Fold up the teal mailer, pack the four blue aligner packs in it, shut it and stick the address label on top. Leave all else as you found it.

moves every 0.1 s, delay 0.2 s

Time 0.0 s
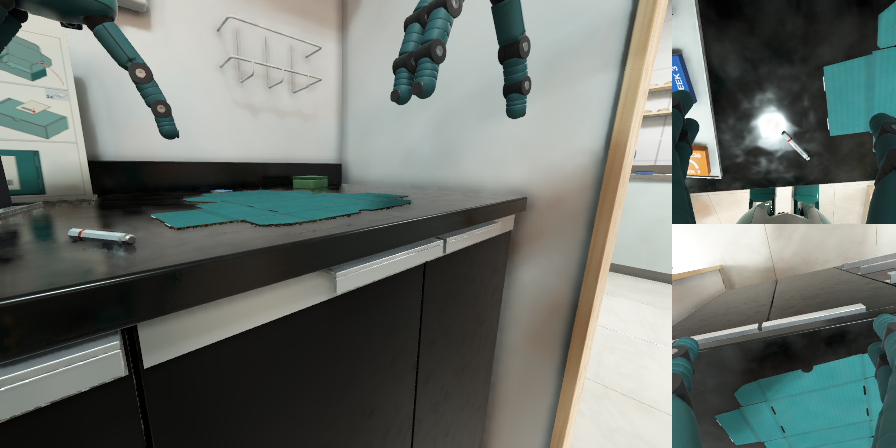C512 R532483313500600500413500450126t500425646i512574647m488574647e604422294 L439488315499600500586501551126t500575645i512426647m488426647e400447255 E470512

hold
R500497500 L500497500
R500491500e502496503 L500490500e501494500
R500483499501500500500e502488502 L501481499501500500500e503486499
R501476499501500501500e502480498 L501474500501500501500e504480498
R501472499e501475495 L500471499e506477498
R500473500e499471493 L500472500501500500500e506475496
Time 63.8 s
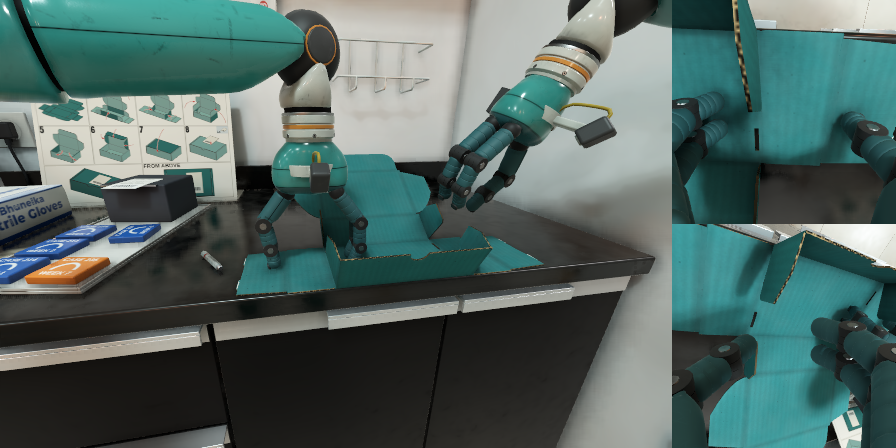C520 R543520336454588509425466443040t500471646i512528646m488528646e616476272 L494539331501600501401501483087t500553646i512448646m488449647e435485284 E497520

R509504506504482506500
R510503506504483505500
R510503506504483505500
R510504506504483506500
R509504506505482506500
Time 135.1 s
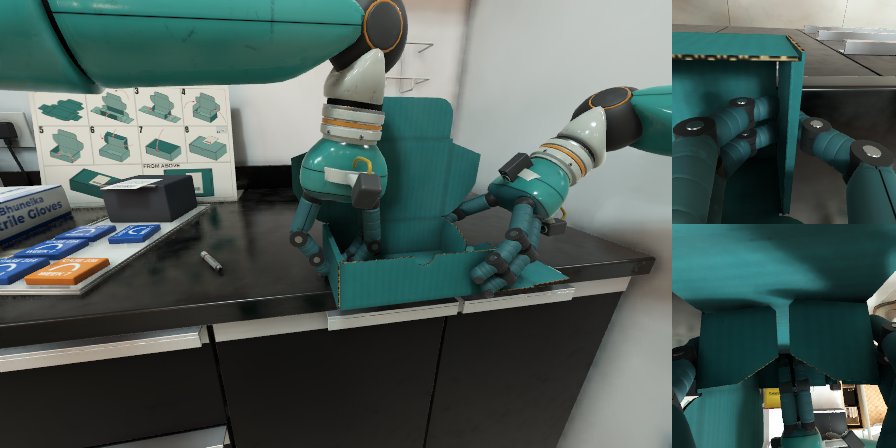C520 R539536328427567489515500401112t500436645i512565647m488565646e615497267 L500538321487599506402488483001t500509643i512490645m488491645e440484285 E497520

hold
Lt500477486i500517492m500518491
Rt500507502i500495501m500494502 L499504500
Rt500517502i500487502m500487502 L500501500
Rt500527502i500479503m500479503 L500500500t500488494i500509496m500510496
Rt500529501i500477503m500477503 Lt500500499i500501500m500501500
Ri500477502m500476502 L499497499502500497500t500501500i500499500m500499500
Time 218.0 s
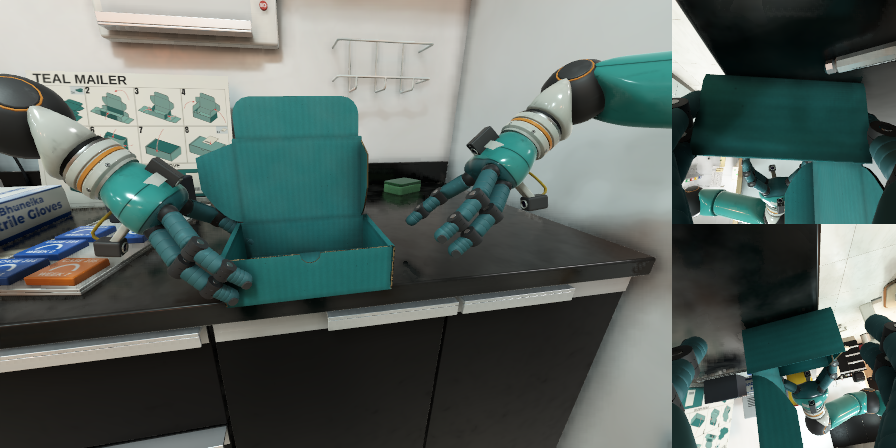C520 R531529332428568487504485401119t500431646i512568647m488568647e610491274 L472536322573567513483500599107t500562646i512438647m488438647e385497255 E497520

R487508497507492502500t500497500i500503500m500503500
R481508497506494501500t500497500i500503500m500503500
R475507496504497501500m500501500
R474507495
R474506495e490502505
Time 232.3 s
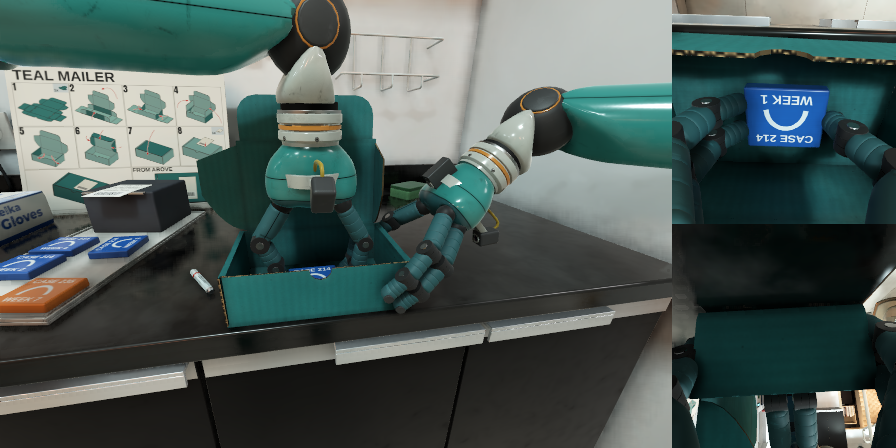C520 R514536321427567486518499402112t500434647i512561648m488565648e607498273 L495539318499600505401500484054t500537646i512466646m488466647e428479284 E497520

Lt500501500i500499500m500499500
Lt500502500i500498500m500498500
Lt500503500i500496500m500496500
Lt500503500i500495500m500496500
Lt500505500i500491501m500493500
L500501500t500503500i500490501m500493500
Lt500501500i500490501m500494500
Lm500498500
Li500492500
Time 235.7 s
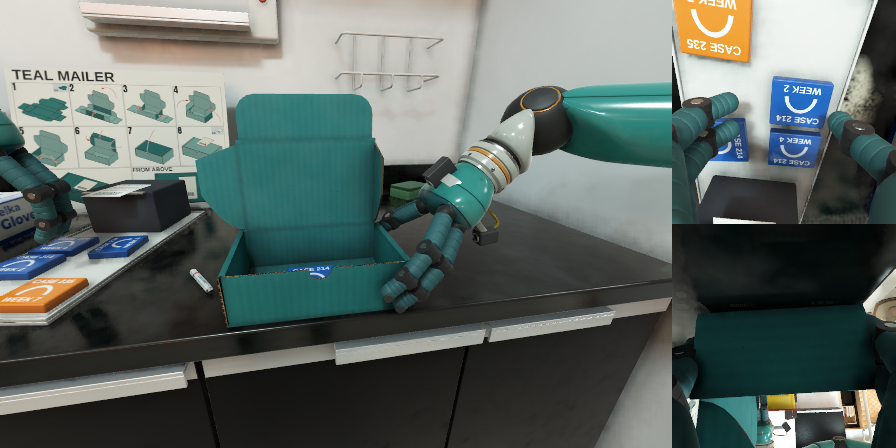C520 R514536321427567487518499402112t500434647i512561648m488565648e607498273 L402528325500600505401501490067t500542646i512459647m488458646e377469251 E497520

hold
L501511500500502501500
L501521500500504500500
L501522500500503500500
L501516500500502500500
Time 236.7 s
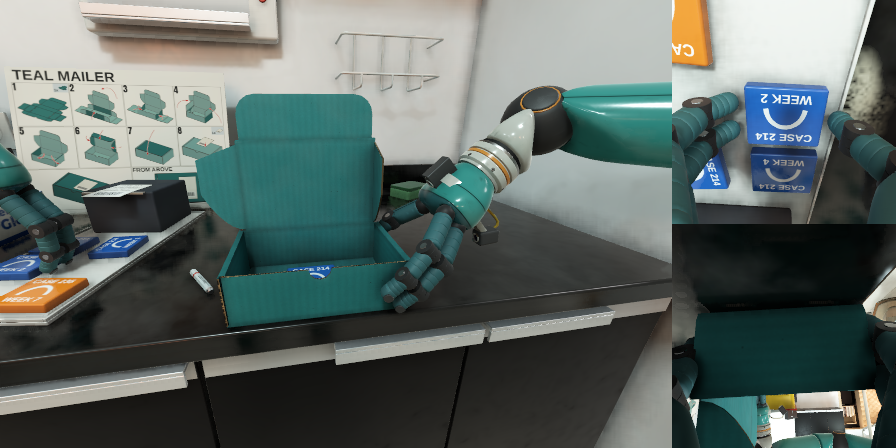C520 R514536321427567487518500402112t500434647i512561648m488565648e607498273 L400539326500600505400500494066t500542645i512459647m488458646e378474252 E497520

Lt500496500i500504500m500504500
Lt500488500i500512500m500512500
Lm500512500
Lt500501500i500512500m500511500
L502504499t500494499i500501499m500502499
Lt500486498i500505499m500505499
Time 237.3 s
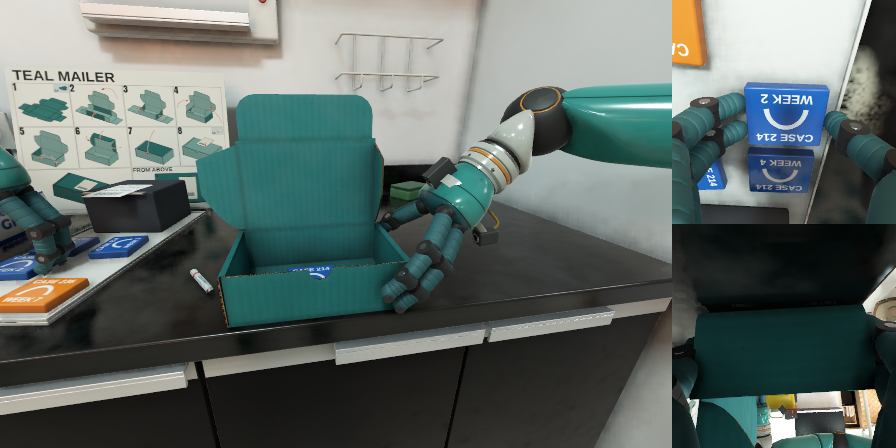C520 R514536321427567487518499402112t500434647i512561648m488565648e607498273 L399539326499600505400499494056t500539646i512465647m488465647e378474252 E497520

Lt500479496i500507498m500507498
Lm500509498
Lt500480496i500511498m500511498
Lm500512498
hold
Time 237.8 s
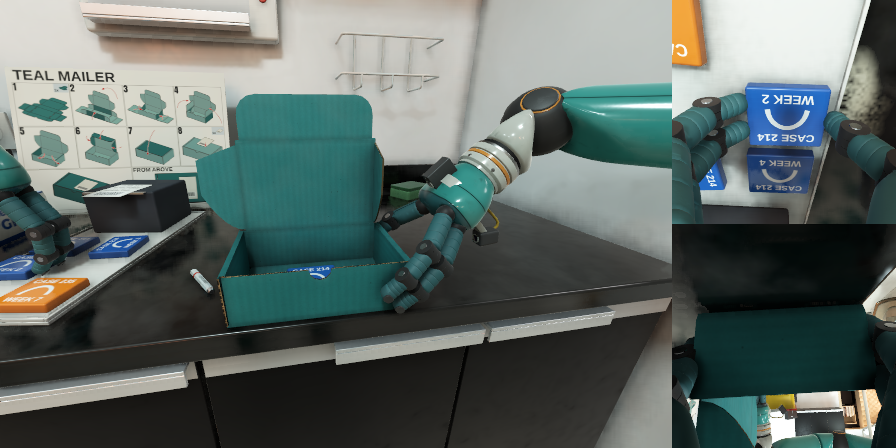C520 R514536321427567486518499402112t500434647i512561648m488565648e607498273 L399539326499600506400499494055t500538645i512466646m488467646e378474252 E497520

hold
L502485500e499490500
L504468499e499483499
L512464496e499483499
L522474491
L535486486499499500500
L546488483500498500500
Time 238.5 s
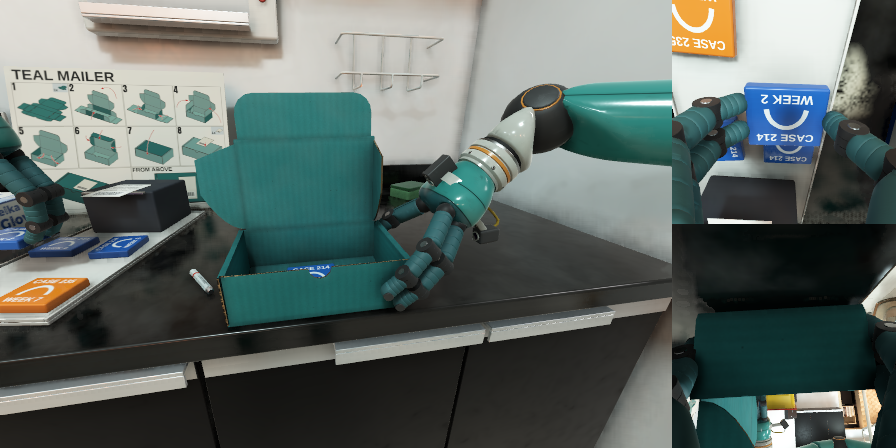C520 R514536321427567487518500402112t500434647i512561648m488565648e607498273 L403528325499600506400500494055t500538645i512466646m488466647e377469251 E497520

L551492481500498500500
L552492480500498500500
L552492481499498500500
L553493483499498499500
L554495489e522499524
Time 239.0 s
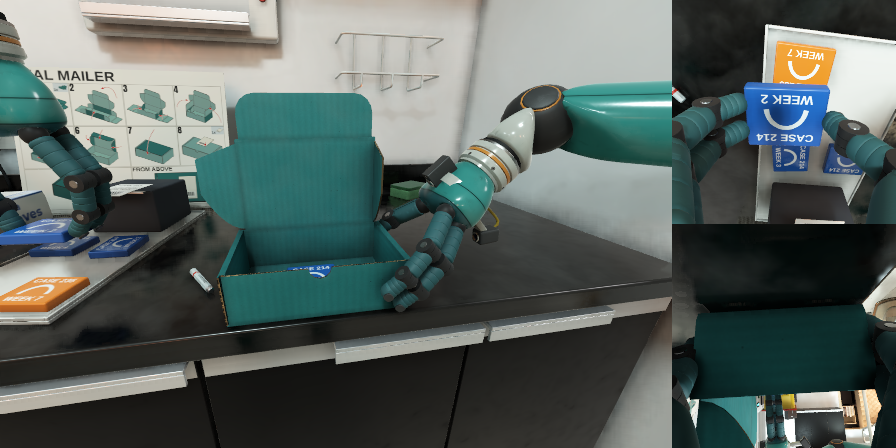C520 R514536321427567486518500402112t500434647i512561648m488565648e607498273 L428522315499600506400499491054t500538645i512466646m488466647e379467254 E497520

L554497495499499500500
L556499501500498500500
L555501505
L555501507500499499500
L554501507499498499500
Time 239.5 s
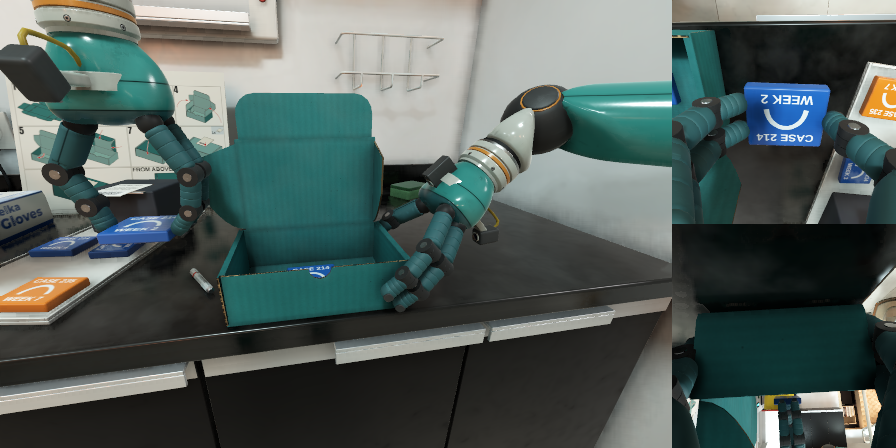C520 R514536321427567486518499402112t500434647i512561648m488565648e607498273 L458520312499600506401500488054t500538645i512466646m488466647e393468268 E497520

L555501507500498500500
L554502507
L546507507500499500500
Ri500474502m500484504 L536515506e533505509
L521527505e519511504
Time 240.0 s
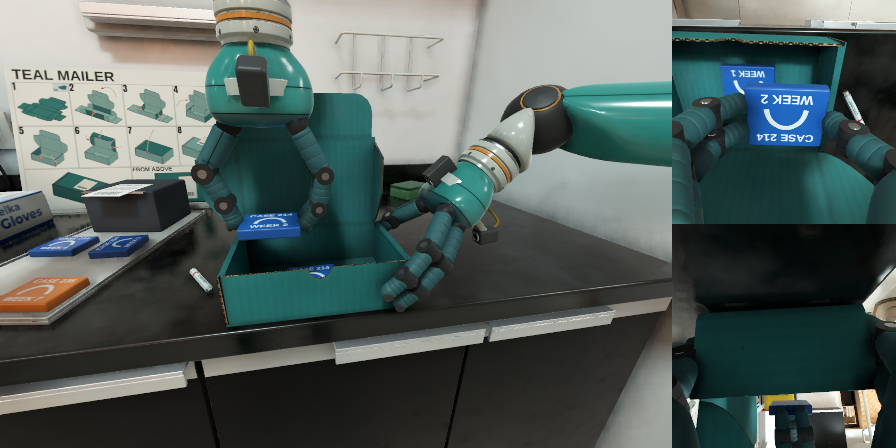C520 R514536321427567486518499402112t500434647i512561648m488565648e607498273 L487521316499600505401499485054t500538645i512466646m488466647e418470282 E497520

L508535505501500499500
L501531503
L500521501
L500510501
L500504500
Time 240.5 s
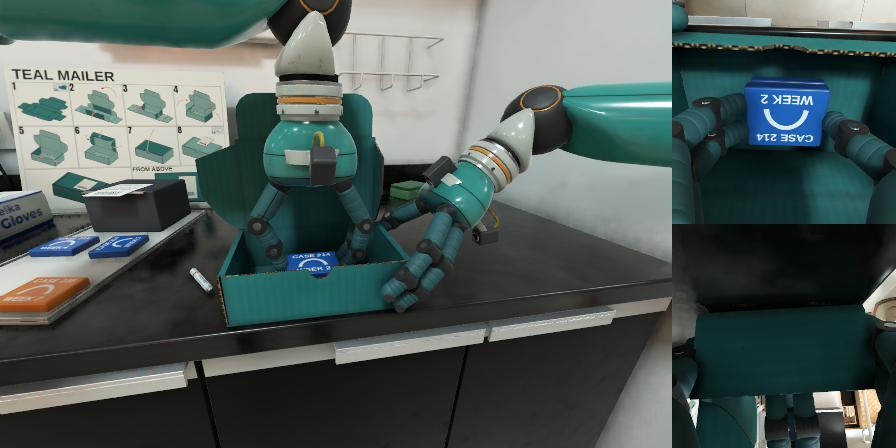C520 R514536321427567486518499402112t500434647i512561649m488565648e607498273 L495535318499600505401500484054t500537645i512466646m488466647e428476284 E497520

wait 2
Lt500486498i500509499m500510498
Lt500495500i500503500m500503500
Lt500501500i500499500m500499500
Lt500502500i500498500m500498500
Lt500503500i500497500m500497500
Lt500504500i500496500m500496500
Lt500505500i500494500m500494500
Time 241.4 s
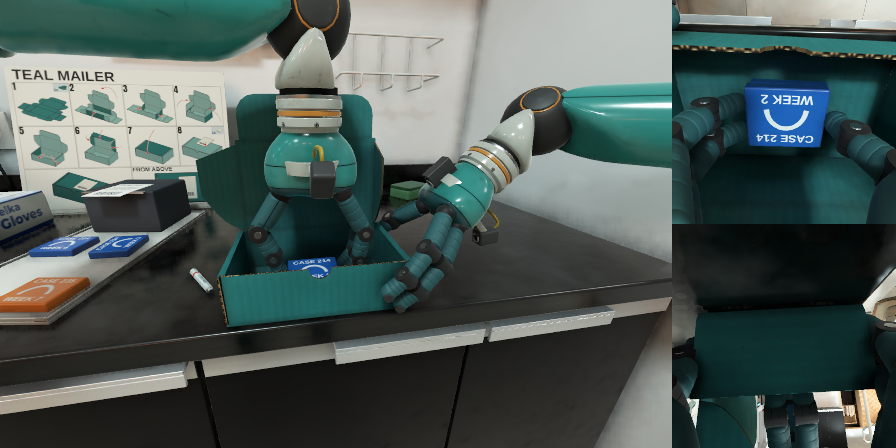C520 R514536321427566486518499402112t500434647i512561649m488565648e607498273 L495537318499600505401500485058t500540645i512464647m488464647e427478284 E497520

Lt500502500
hold
hold
hold
hold
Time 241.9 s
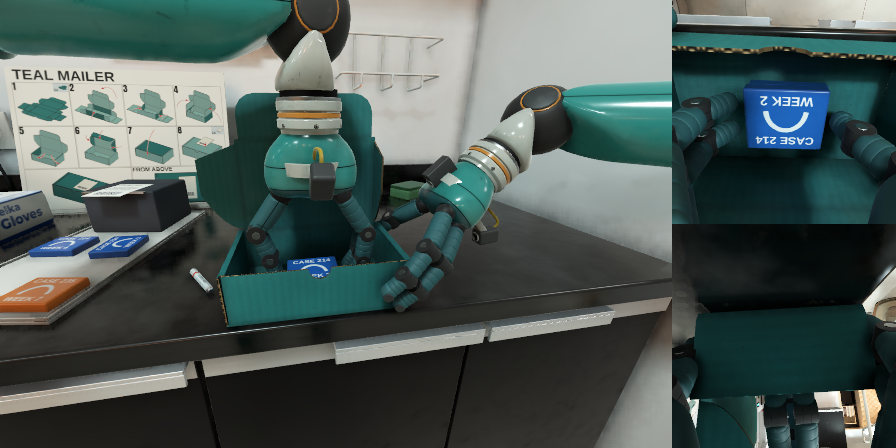C520 R514536321427567486518499402112t500434647i512561649m488565648e607498273 L495537318499600505401500485069t500544645i512458647m488458647e427478284 E497520

L500497500
L500485499t500495500i500504500m500504500
L499472497t500496500i500503500m500503500
L495467496
L487470496t500492499i500507499m500507499
L473480495t500497500i500502500m500502500
L460489494t500492499i500507499m500507499
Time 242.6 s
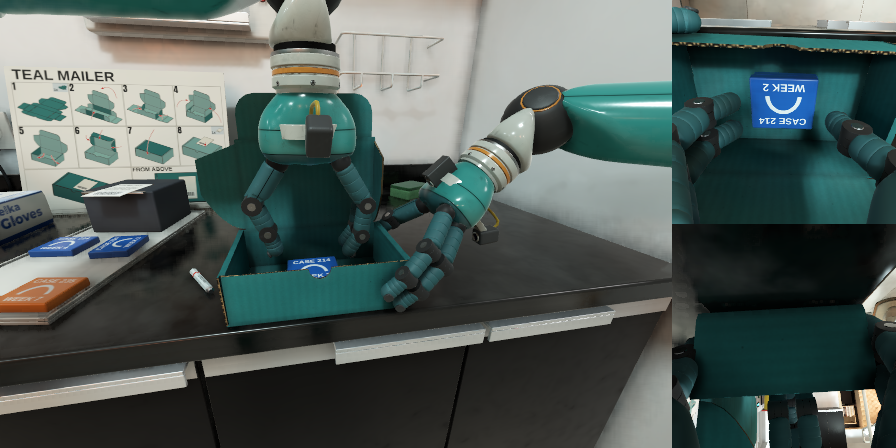C520 R514536321427567486518500402112t500434647i512561649m488565648e607498273 L494527317499600505401500485063t500540645i512460647m488460647e426473284 E497520

L452495493t500503500i500499500m500499500e457494485
L449498493
L448499493t500505501m500497501
L449498494500499500500
L449498494
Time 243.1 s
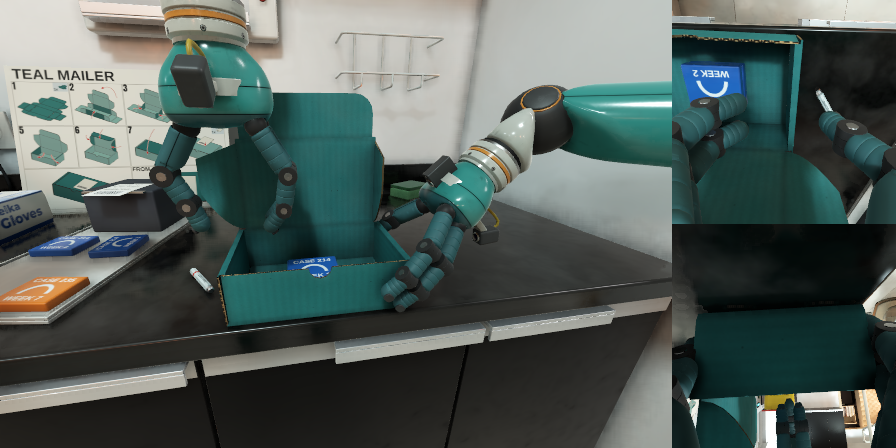C520 R514536321427567486518499402112t500434647i512561649m488565648e607498273 L473521314500600505401500484055t500537645i512464646m488464646e407469277 E497520

L450500496
L451502506
L454505517
L461508529
L467510537e503501503
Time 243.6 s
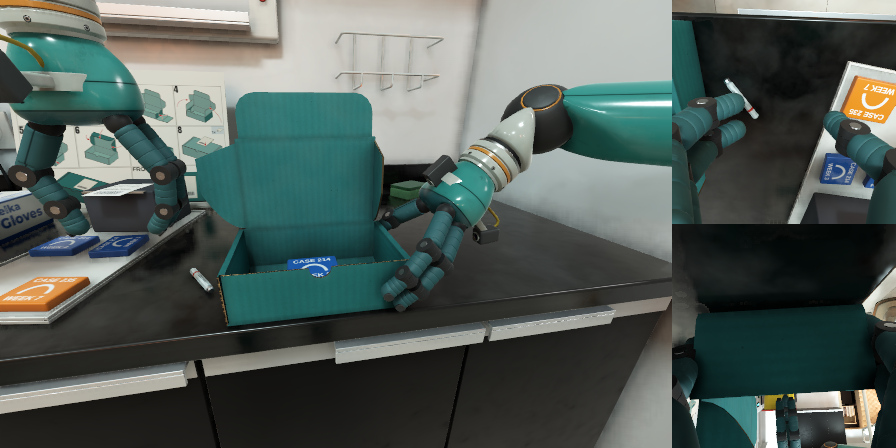C520 R514535321427567487518500402112t500434647i512561649m488565648e607498273 L446520312500600506401501484059t500539646i512463646m488463647e387468263 E497520

L470511540
L470511541
L470512540
L472511538
L484507524501499501500
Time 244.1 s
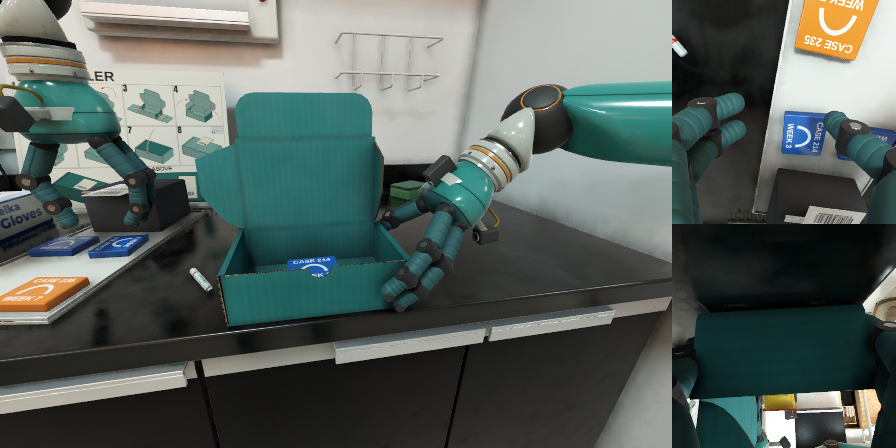C520 R514536321427567486518499402112t500434647i512561649m488565648e607498273 L426525331500600505401500484059t500539646i512463646m488463647e388470264 E497520

L495502508
hold
hold
L501511501500501500500
L502521502
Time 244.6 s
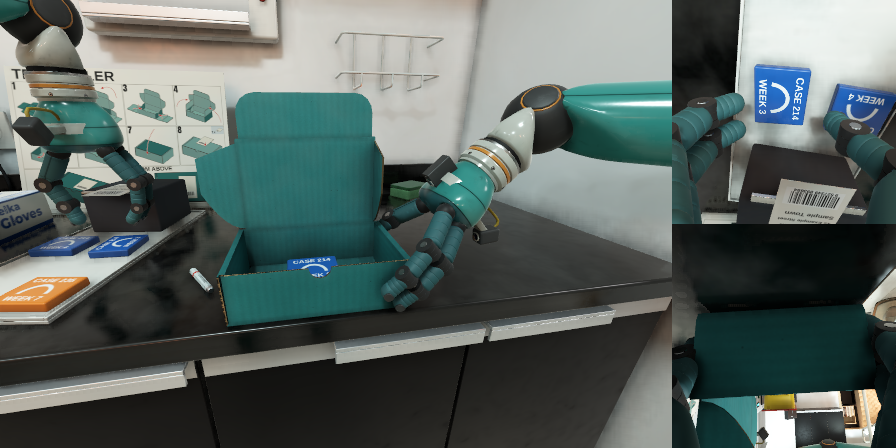C520 R514536321427567486518500402112t500434647i512561649m488565648e607498273 L418528341499600505401500483059t500539646i512463646m488463647e393472268 E497520

L502522501
L501517500
L500513500
L500511500
L500507500
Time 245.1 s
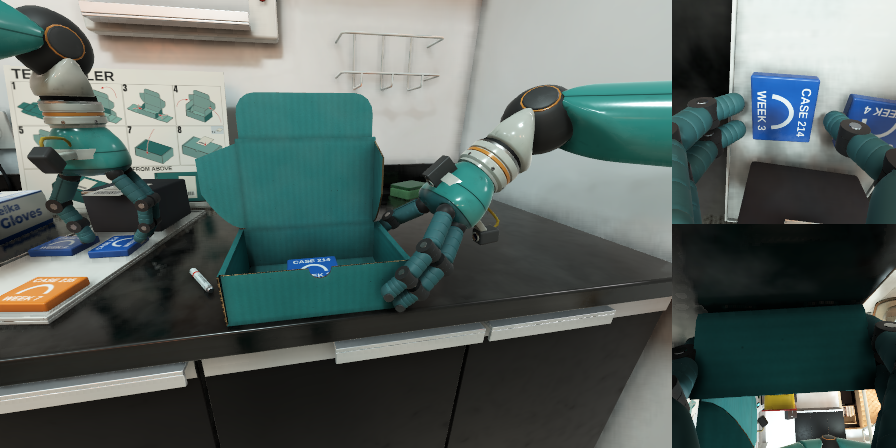C520 R514536321427567486518499402112t500434647i512561649m488565648e607498273 L419536342499600505401500484059t500539646i512463646m488463647e394476269 E497520

hold
Li500499501
Lt500496500i500504501m500504500
Lt500488500i500512501m500512500
Lt500488500m500512500
Lt500489500i500512500m500507500
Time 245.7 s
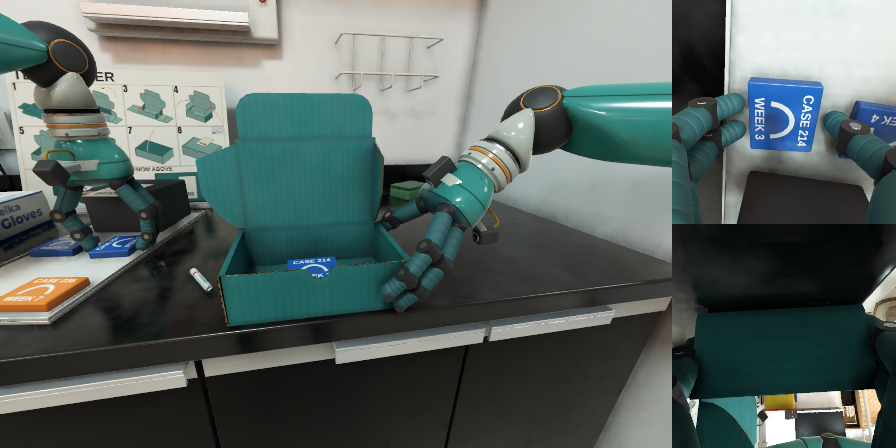C520 R514536321427567487518499402112t500434647i512561649m488565648e607498273 L419539342499600505401500484058t500539646i512464646m488463647e394477269 E497520

Lt500494498i500502499m500505498
Lt500488496i500506498m500509497
Lt500483494i500511497m500514496
hold
Lt500484496i500513498m500516497
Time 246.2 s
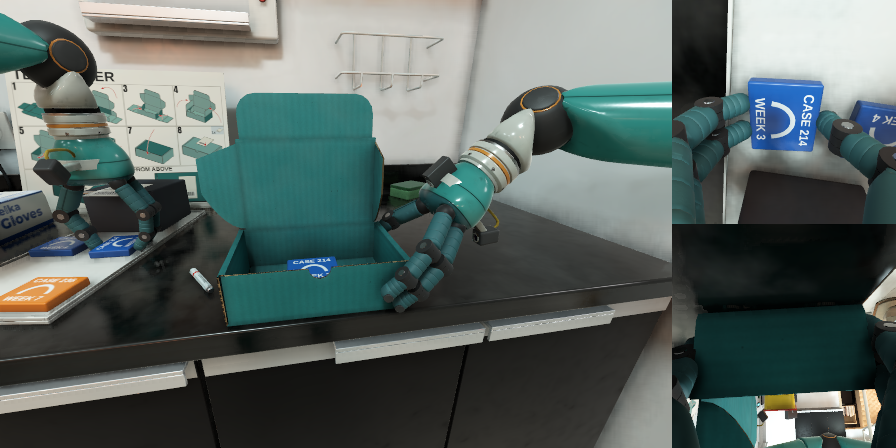C520 R514536321427567487518499402112t500434647i512561649m488565648e607498273 L419539342500600505401500484048t500533646i512467646m488468647e394477269 E497520

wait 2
L499485500
L500470499e498482500
L506465493
L511474484
Rt500520504i500473502 L519483473
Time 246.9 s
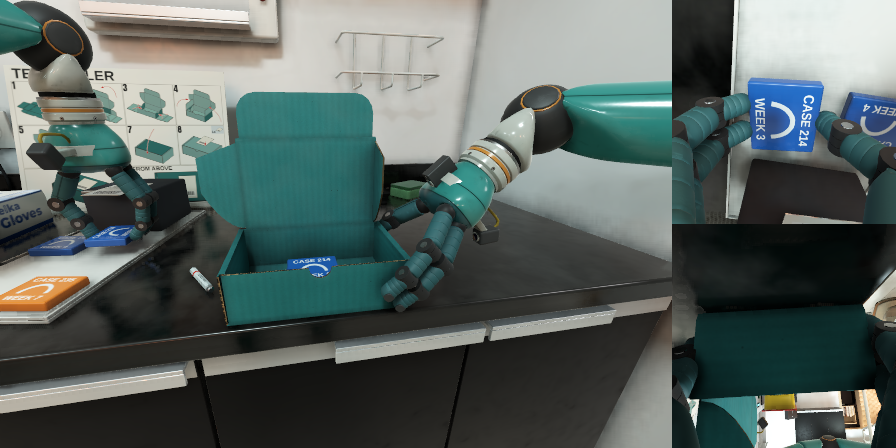C520 R514535321427567486518499402112t500434647i512561649m488565648e607498273 L419533342499600505401500484046t500532645i512468646m488468647e393473269 E497520

L526487464
L529491459
L530491459
L532492460
L535493464499501500500
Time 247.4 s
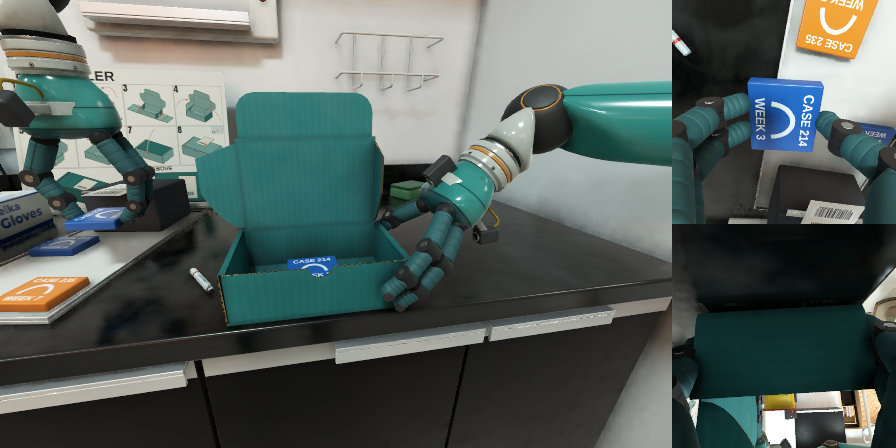C520 R514535321427567486518499402112t500434647i512560649m488565648e607498273 L430523326499600506401500484046t500532645i512468646m488469647e387469263 E497520

L542495477e513497512
L548498490e524499522
L551500500
L552501505
L551500507
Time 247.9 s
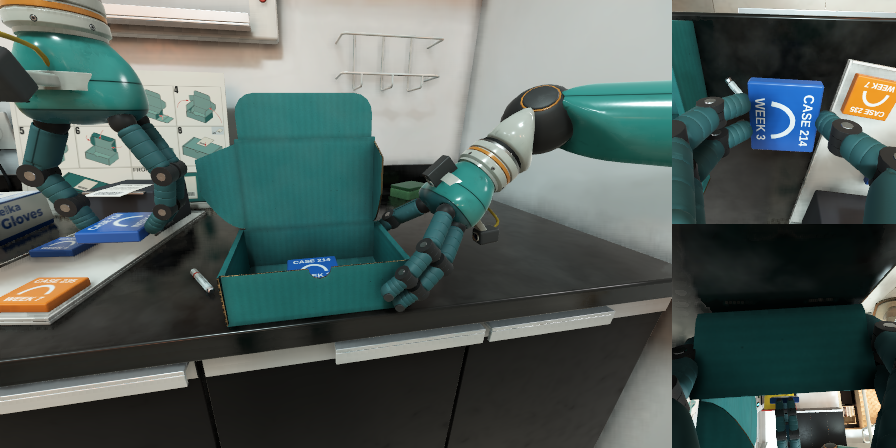C520 R514536321427567487518500402112t500434647i512560649m488565648e607498273 L451520311499600506401500485046t500532645i512468646m488469647e391467266 E497520

L552501506
L552501506
L550502507
L543506506
L534512505
